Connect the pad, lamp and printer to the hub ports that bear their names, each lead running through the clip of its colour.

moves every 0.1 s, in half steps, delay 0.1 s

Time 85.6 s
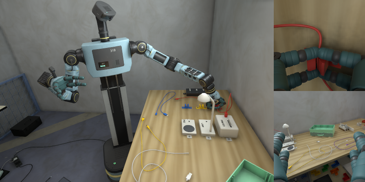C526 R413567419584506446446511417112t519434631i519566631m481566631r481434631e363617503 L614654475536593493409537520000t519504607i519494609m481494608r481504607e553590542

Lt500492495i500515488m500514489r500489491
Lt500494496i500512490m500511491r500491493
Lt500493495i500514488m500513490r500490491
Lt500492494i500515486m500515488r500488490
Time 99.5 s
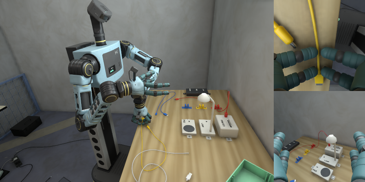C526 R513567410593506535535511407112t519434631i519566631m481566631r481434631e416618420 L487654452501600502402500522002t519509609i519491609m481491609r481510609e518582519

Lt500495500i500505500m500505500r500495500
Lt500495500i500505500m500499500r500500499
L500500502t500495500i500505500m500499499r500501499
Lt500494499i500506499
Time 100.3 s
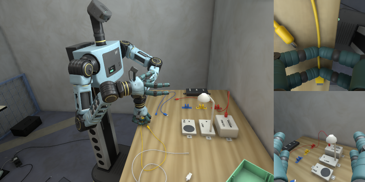C526 R513567410593506535535511407112t519434631i519566631m481566631r481434631e416618420 L487654452501600502402500522000t519506610i519493610m481494608r481507608e518582519

Lt500495496m500505497r500495497
Li500507495m500506497r500494497
Lt500494496i500508494m500506496r500494496
L498500502i500509494m500507496r500493496
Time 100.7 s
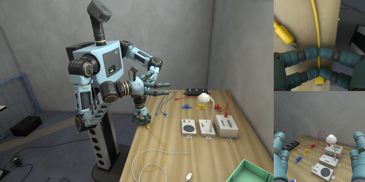C526 R513567410593506535535511407112t519434631i519566631m481566631r481434631e416618420 L487654452501600502402500522000t519506610i519493610m481494609r481507609e518582519

L498496502t500493495i500509493m500507495r500492495
L498488502i500510493m500508495
L500476502t500493494i500510492m500509493r500491493
L507462505498498498500t500492494i500511492
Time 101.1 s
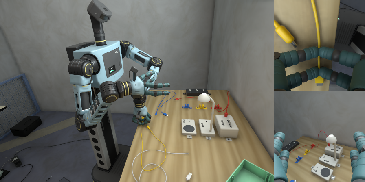C526 R513567410593506535535511407112t519434631i519566631m481566631r481434631e416618420 L487653452501600503402500522000t519505610i519493610m481494609r481506609e518582519

L518448512495496497500i500512491m500510492r500490492
L538440523493492495500t500492493i500512490
L560438536489488492500t500491493i500513490m500511491r500489491
L586440548482484486500i500513489
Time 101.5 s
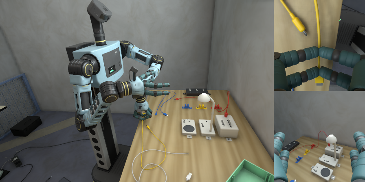C526 R513567410593506535535511407112t519434631i519566631m481566631r481434631e416618420 L490646453502600500402502520000t519505610i519493610m481494609r481506609e521578522

L605444558477480483500t500491492i500514489m500512490r500488490e547456604
L616444564475476481500t500490492i500514488
L623446567475474481500m500513489r500487489
L623446567475474481500t500490491i500515487m500514488r500487488
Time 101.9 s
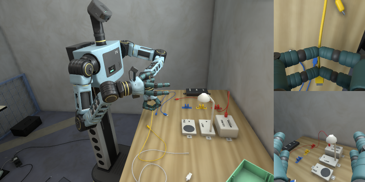C526 R513567410593506536535511407112t519434631i519566631m481566631r481434631e416617421 L509635463513598487401513506000t519505610i519493610m481494609r481506609e529572538

L623448567475474479500t500489491r500486488
L615450566473478480500t500489490i500516486m500514487r500486487
L604456566469482482500i500516485m500515486r500485486
L586464562462490487500t500488490i500517485
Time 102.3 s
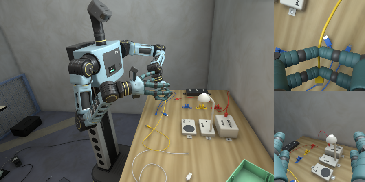C526 R513567410593506536535511407112t519434631i519566631m481566631r481434631e415617421 L530627473526593475403524489000t519505610i519493610m481494609r481506609e531567559

L569472559456496490500t500488489i500517484m500516485r500484485e455484634
L550480555449500493500i500518483
L539486549443502498500m500517484r500483484
L531490544440500503500
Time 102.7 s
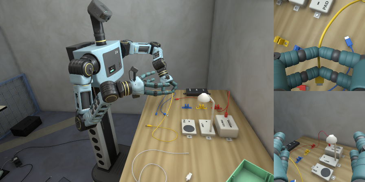C526 R513567410593506536535511407112t519434631i519566631m481566631r481434631e416617421 L542622482531582453405524480000t519505610i519494610m481494609r481506609e524564581

L530490538438496507500
L531492532439492513500
L530494526439490515500
L531494522440486519500
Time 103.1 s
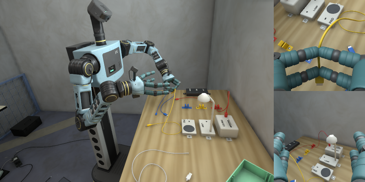C526 R513567410593506536535511407112t519434631i519566631m481566631r481434631e416617421 L547620488529563428405511471000t519505610i519494610m481494609r481506609e513563597

L531494518440484521500
L530494514443482522500
L530496512445480522500
L530496510445478524500e474554504
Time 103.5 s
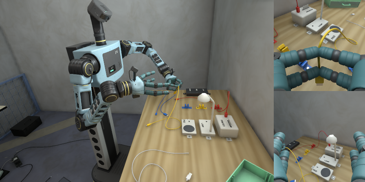C526 R513567410593506535535511407112t519434631i519566631m481566631r481434631e416617421 L552619490530542414407491463000t519505610i519494610m481494609r481506609e507565602

L532498512447476524500e475558497
L534498511447476526500e481556493
L536498509447474526500e486552488
L537498507449472525500e490552483
